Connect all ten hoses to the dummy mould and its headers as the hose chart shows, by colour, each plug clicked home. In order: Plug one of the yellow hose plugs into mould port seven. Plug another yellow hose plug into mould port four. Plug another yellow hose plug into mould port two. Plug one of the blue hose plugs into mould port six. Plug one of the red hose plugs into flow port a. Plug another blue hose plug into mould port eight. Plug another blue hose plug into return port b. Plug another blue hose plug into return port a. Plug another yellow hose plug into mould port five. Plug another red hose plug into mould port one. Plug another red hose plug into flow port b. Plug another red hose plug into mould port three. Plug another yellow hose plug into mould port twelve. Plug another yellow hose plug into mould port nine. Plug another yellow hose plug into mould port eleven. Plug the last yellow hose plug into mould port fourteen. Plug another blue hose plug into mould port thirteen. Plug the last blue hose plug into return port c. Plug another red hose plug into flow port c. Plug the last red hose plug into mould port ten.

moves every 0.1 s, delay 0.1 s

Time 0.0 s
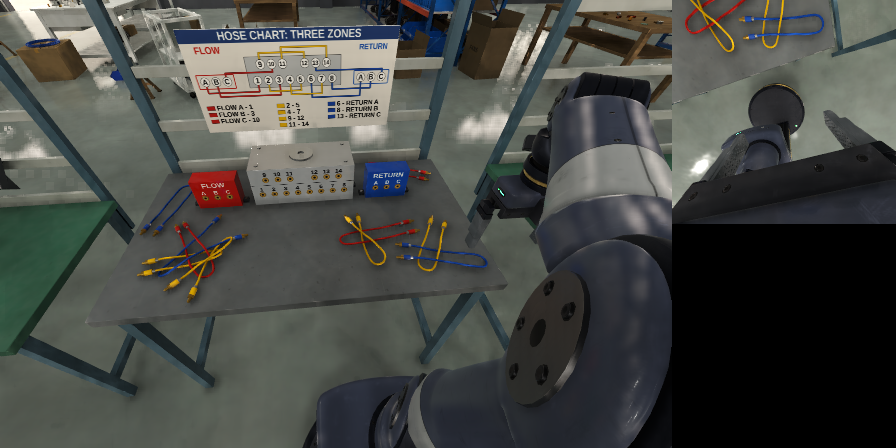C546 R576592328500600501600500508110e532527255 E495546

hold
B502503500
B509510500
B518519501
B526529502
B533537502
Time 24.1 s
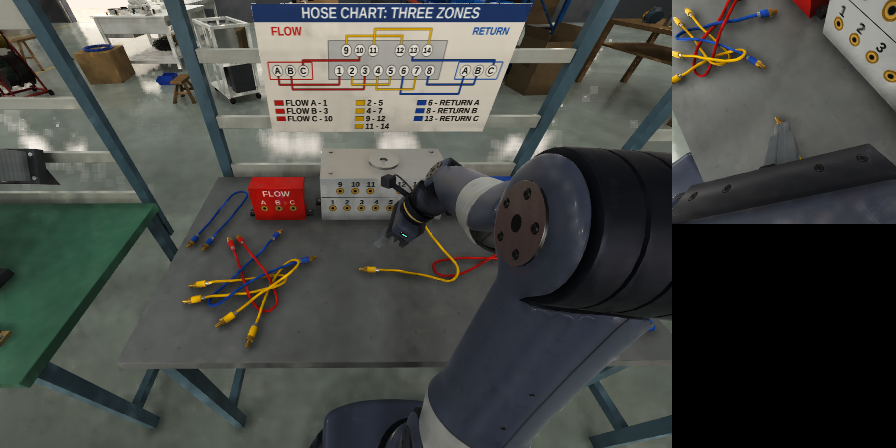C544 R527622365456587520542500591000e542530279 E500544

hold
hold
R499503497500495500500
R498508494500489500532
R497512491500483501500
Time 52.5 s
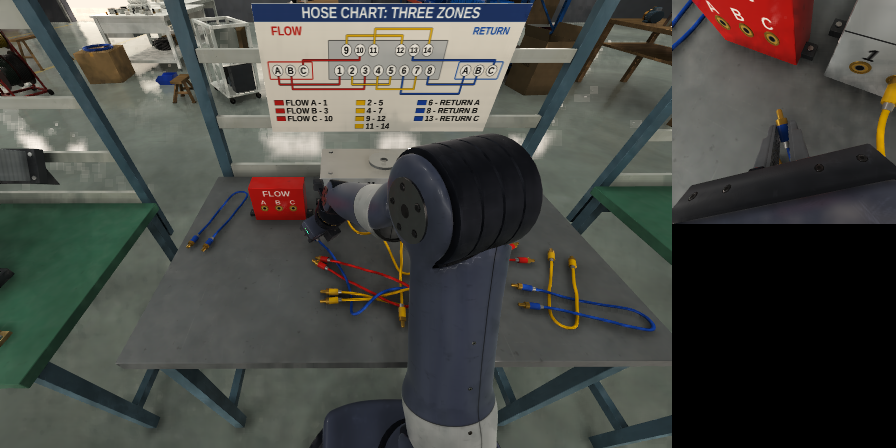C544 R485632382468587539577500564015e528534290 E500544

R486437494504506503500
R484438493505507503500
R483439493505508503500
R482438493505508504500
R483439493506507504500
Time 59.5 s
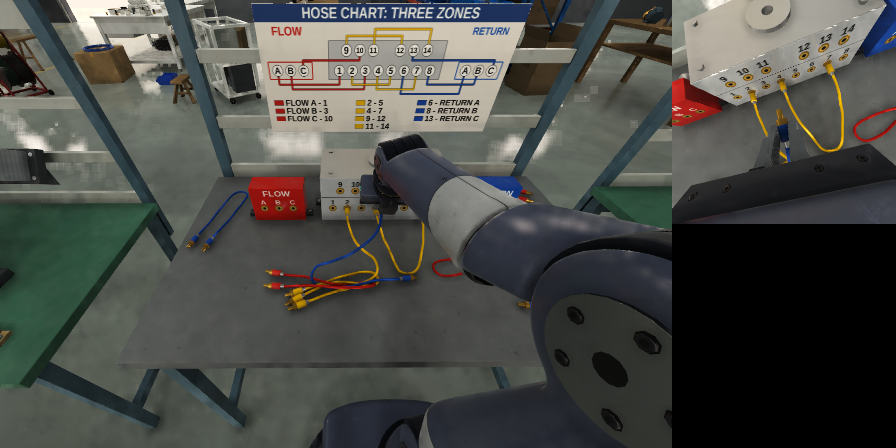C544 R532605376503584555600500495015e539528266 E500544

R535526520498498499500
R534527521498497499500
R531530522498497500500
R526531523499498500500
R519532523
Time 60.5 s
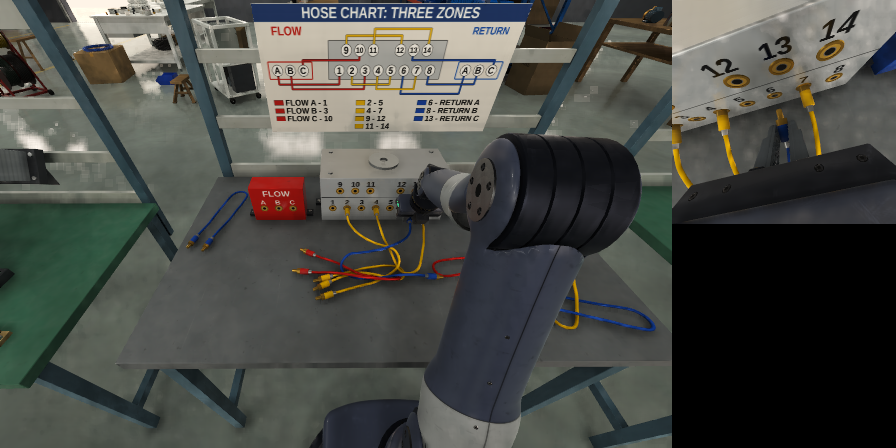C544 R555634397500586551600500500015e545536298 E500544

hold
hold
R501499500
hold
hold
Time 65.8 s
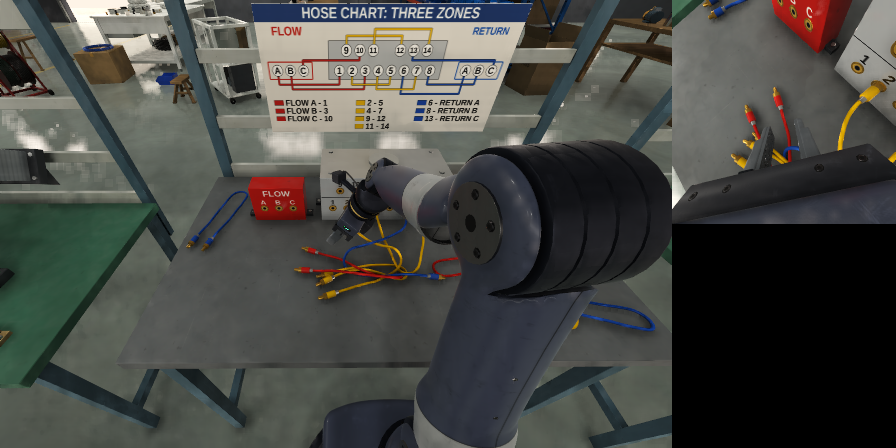C544 R494626367453587516531500595032e535532285 E500544

R466512477500477501500
R475511482500483501500
R483508488499489501500
R492503494
R499501498500498500500
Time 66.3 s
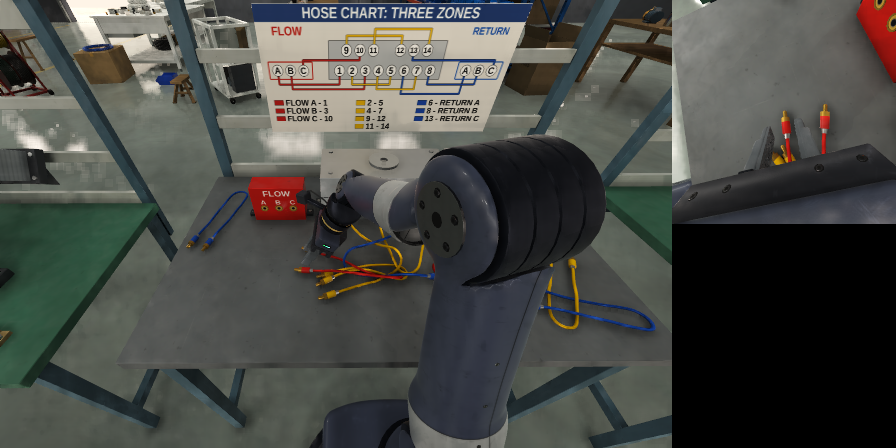C544 R482631359450586502504500600032e531533289 E500544

R501500499
hold
hold
R500507500500505496500
R500516500499509491500
R499524499499510489500
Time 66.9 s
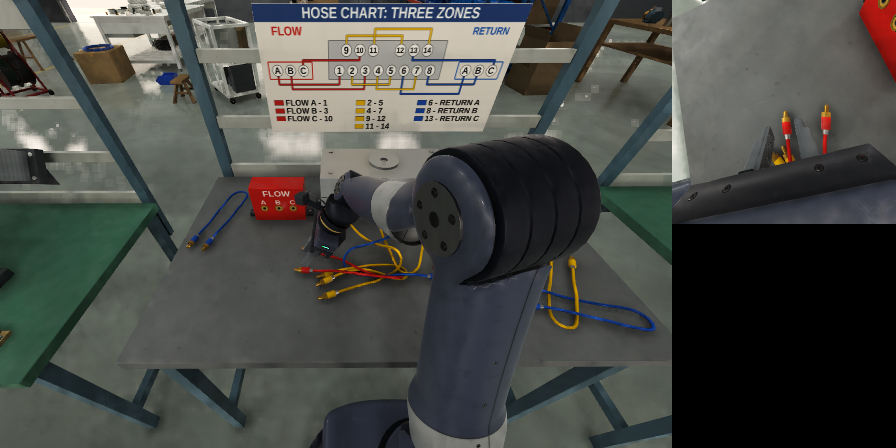C544 R482633359454589504508500600032e529533290 E500544

R499528499499510490500
R500524499499506494500
R501515500500502498500
R502507499
R501502499
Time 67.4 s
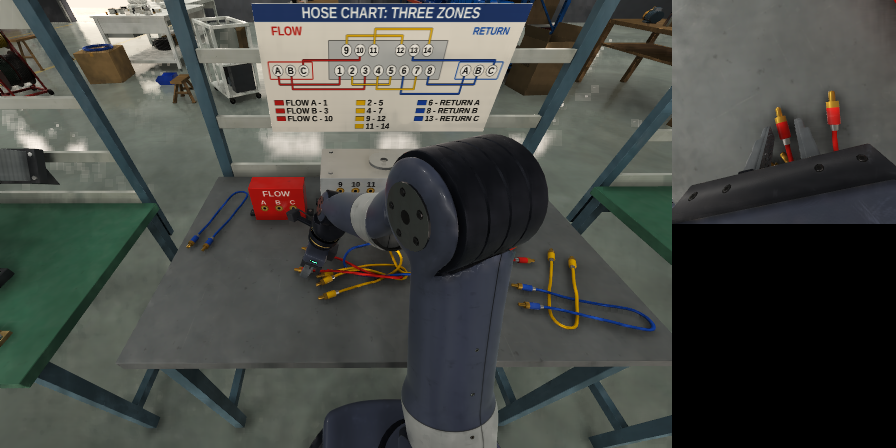C544 R481645358465593507519500598032e526535294 E500544

hold
R501499500500500500468
hold
hold
hold
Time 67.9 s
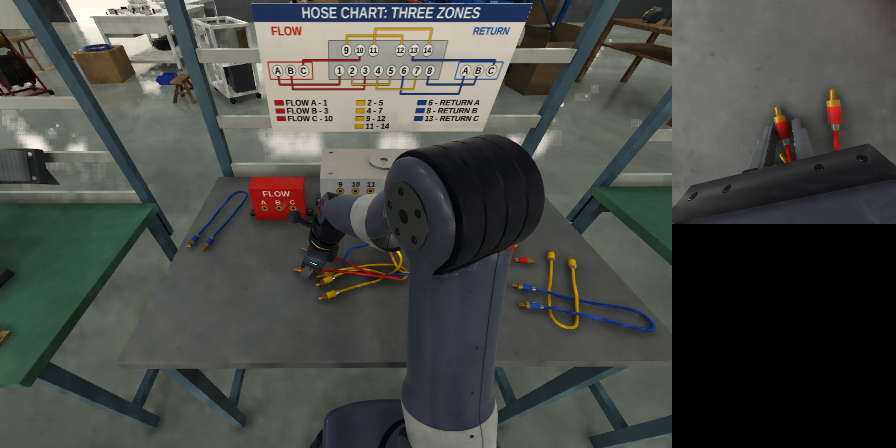C544 R482645358465593507519500598016e526535294 E500544

hold
hold
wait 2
R501487500
R502472500500502500500
R506456500500506501500
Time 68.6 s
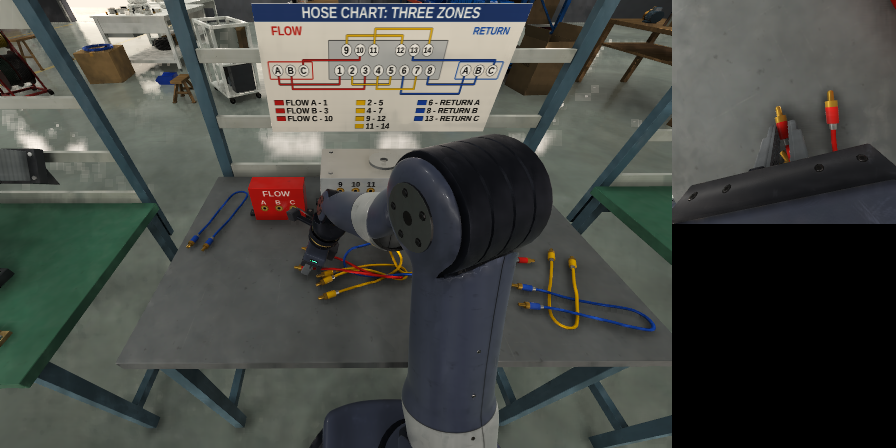C544 R482640359465593507520500598014e527534290 E500544

R511446501501511502500
R518441502501518503500
R523440502501523503500
R526440503502526504500
R528441504503527504500
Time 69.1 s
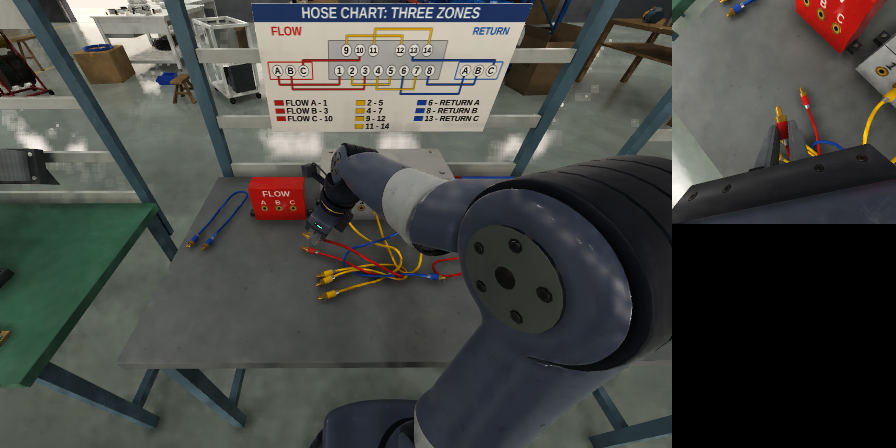C544 R491608360465591522553500585014e536528270 E500544

R529441504503528503500
R529440504504527503500
R528439504505525503500
R528438503505523504500
R526439504506520504500
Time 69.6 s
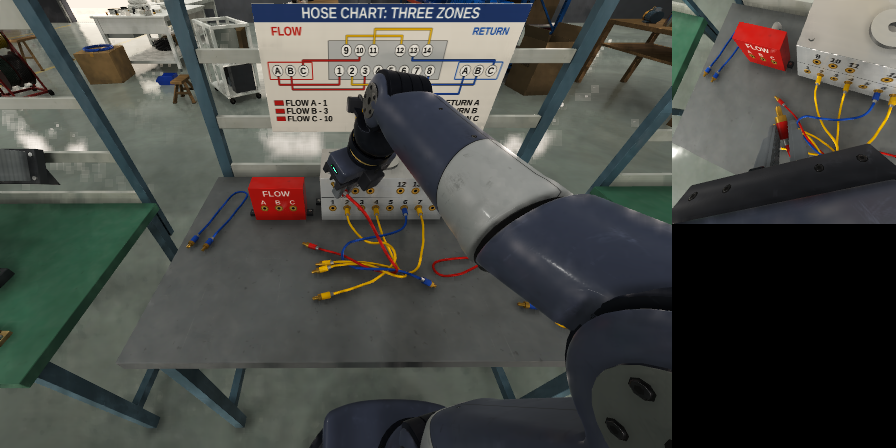C544 R507576362474586544586500551014e541528253 E500544

R526438504507517503500
R524438504508514503500
R524436503509513503500
R524437503509513502500
R524438503509512502500
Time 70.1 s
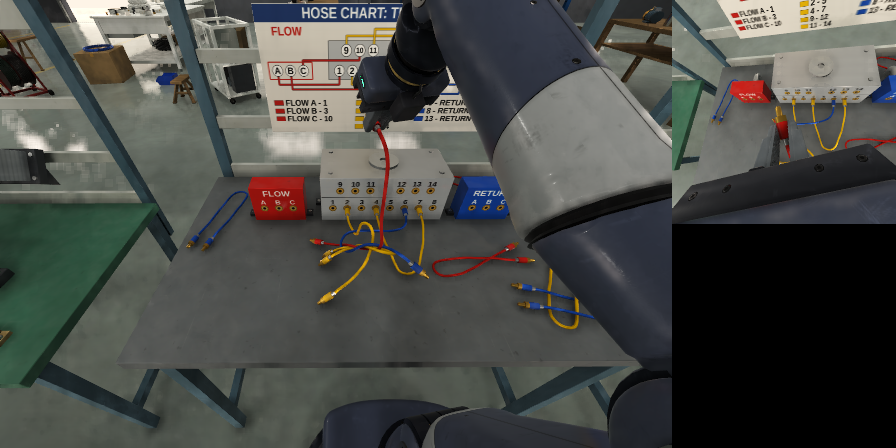C544 R520542363483577562597500526015e541528249 E500544

R523441503509511502500
R522444502508511501500
R519452502507510500500
R516459502506508500500
R512470501505506500500
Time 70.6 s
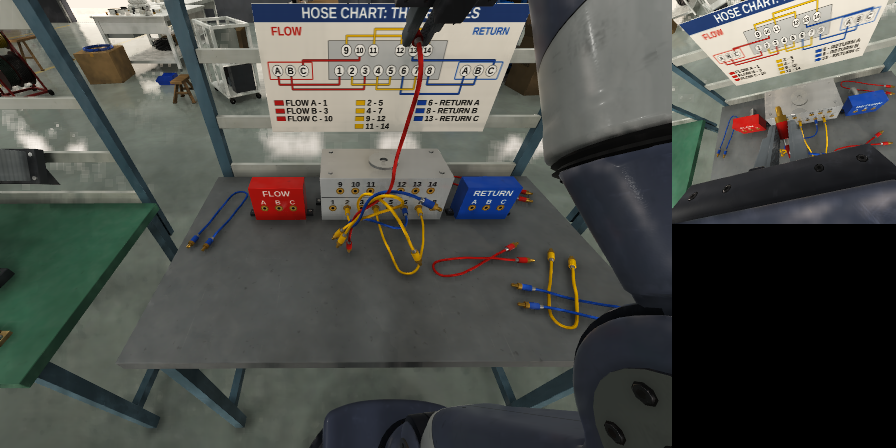C544 R530514365494567574600500508015e540528255 E500544

R509478500503504500500
R505487500
R502495500500501500500
hold
hold
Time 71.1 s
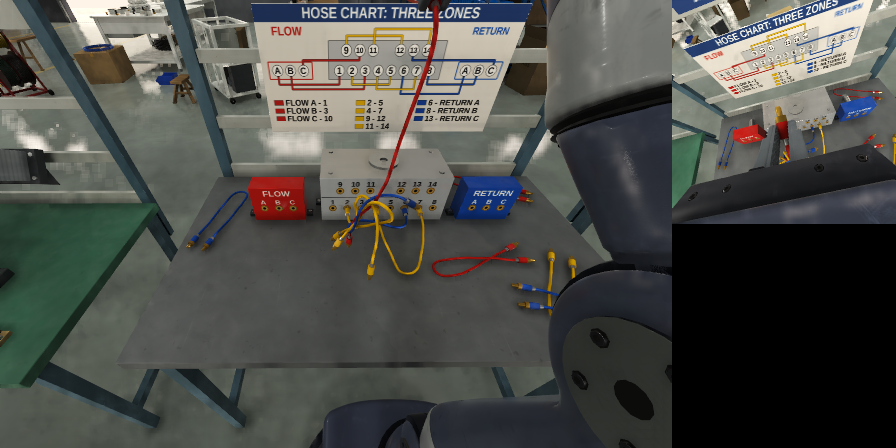C544 R533508365497564577600500503015e540528258 E500544

hold
hold
hold
hold
hold
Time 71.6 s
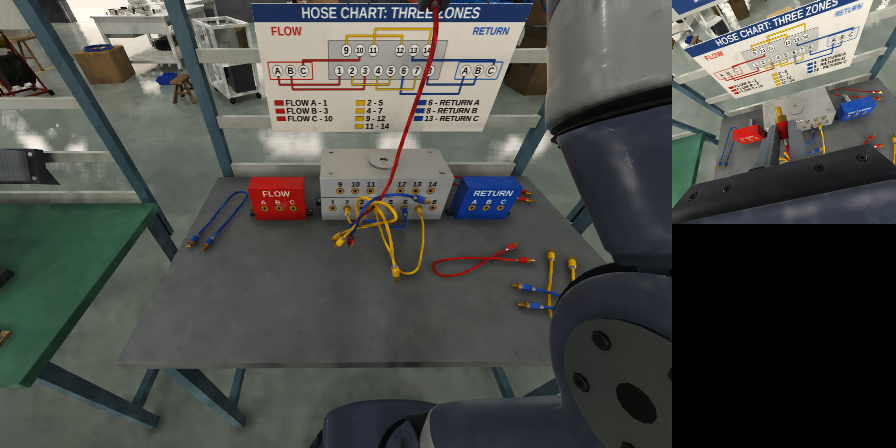C544 R533508365497564577600500504015e540528258 E500544

hold
hold
hold
hold
hold
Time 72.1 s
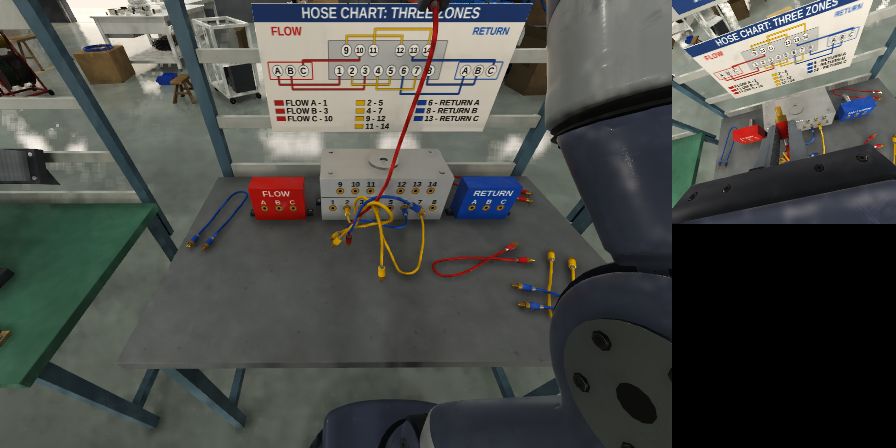C544 R533508365497564577600500504015e540528258 E500544

hold
hold
hold
hold
hold
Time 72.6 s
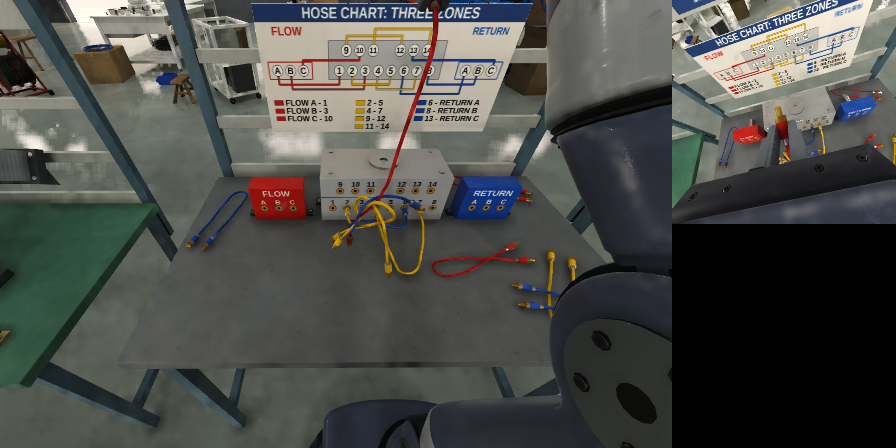C544 R533508365497564577600500504015e540528258 E500544

hold
hold
hold
hold
hold
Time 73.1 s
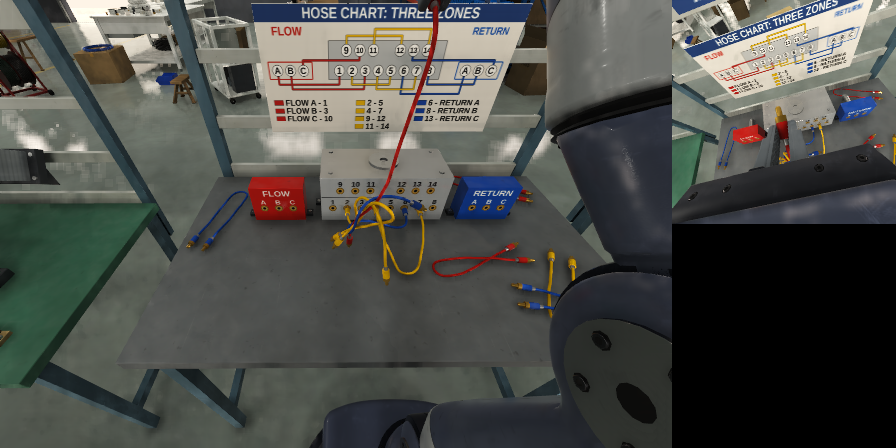C544 R533508365497564577600500504015e540528258 E500544

hold
hold
hold
hold
hold
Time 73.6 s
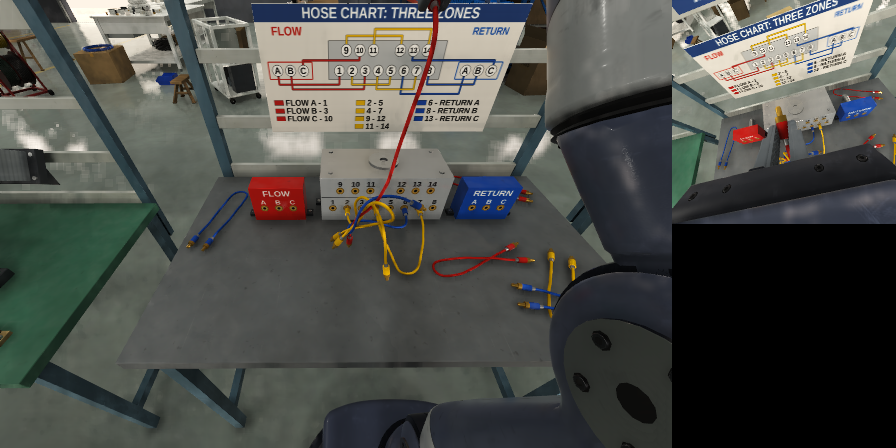C544 R533508365497564577600500504015e540528258 E500544

hold
hold
hold
hold
hold
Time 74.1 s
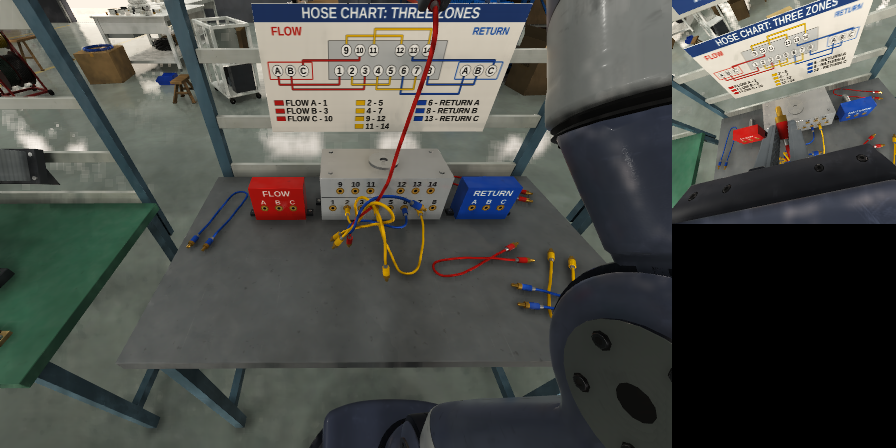C544 R533508365497564577600500504015e540528258 E500544

hold
hold
hold
hold
R488502496501497500500
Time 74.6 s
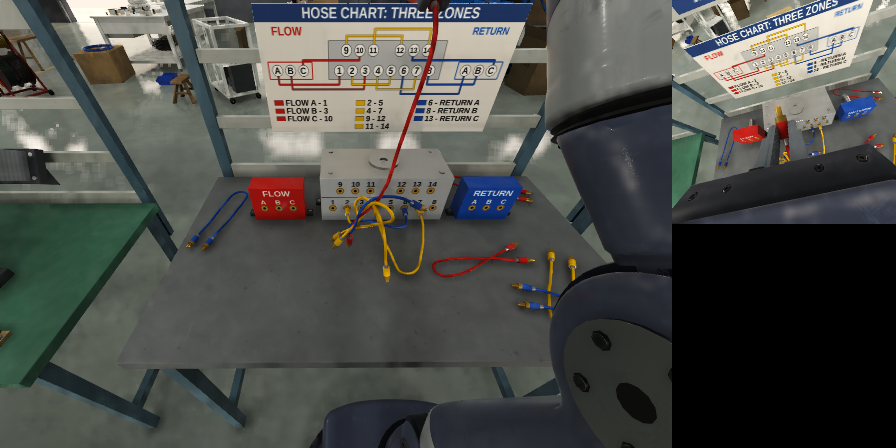C544 R533508365497564577600500504014e540528258 E500544

R473505493501493500500
R459508490502490500500
R450510489502488501500
R446510487502487501500
R445510487502486501500
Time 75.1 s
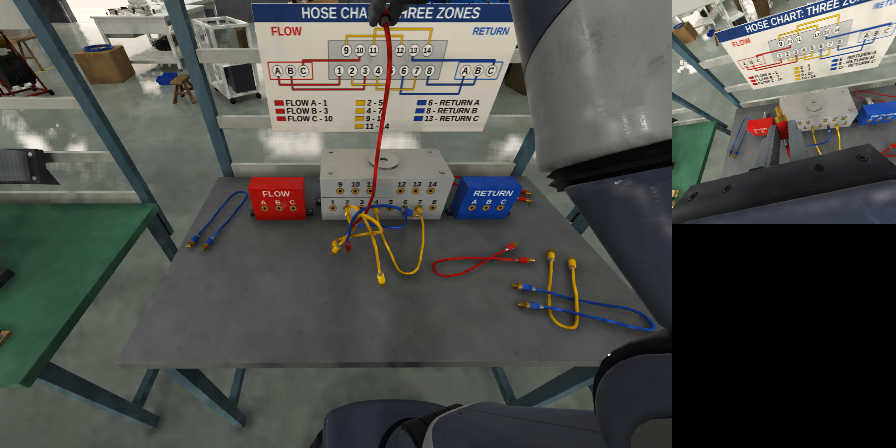C544 R510513360483561577598499521014e543528251 E500544

R445511488502486501500
R444511487503486502500
R444511486503486502500
R446512485502486502500
R445514485502485502500
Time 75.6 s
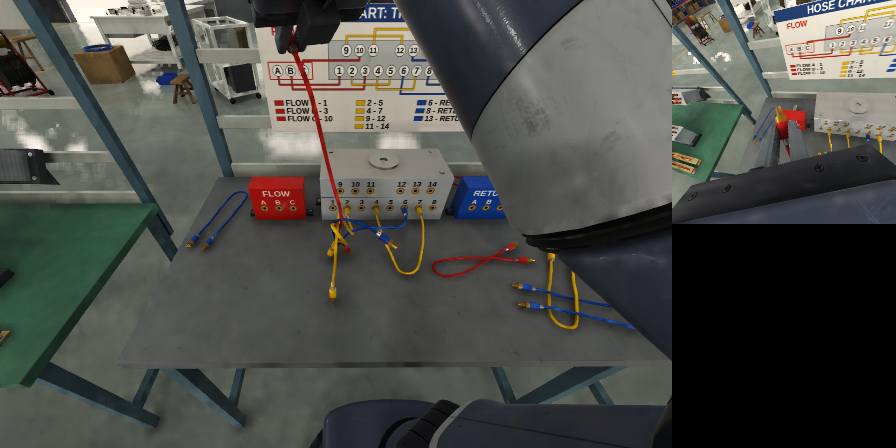C544 R480519353463557574589500545014e546528251 E500544

R447514483502485502500
R447516481502484502500
R448517479502484503500
R449518478502484503500
R450518478503484503500
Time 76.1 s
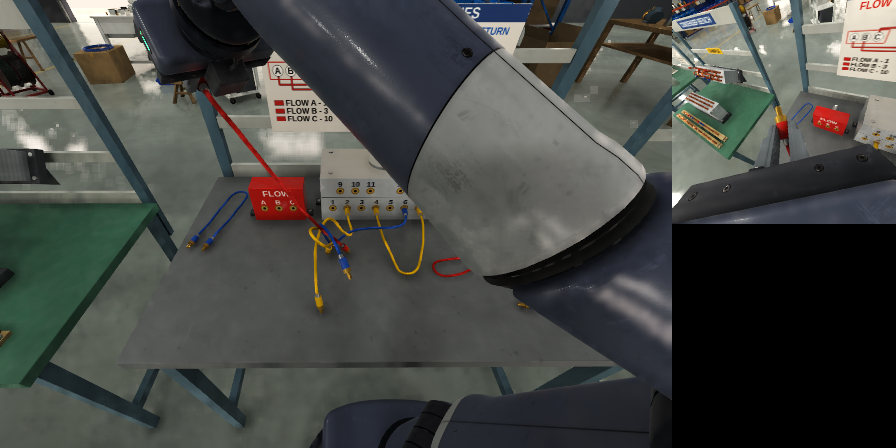C544 R451528343442552563573500568014e546528255 E500544

R450518478502484503500
R450518477502484503500
R450518477502484503500
R450515476501484504500
R451513474501484504500
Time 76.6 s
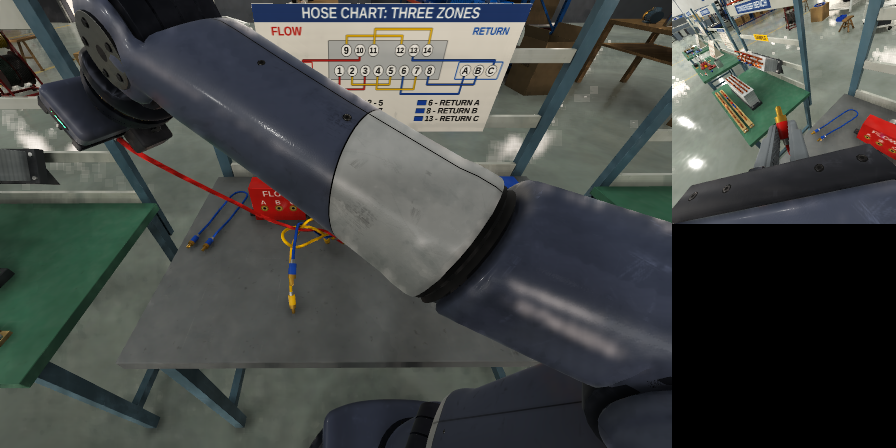C544 R420539329422545542548500588014e539528260 E500544

R451510472501484504500
R450507470501484504500
R450504470501484504500
R451502468500484504500
R451501467500484504500
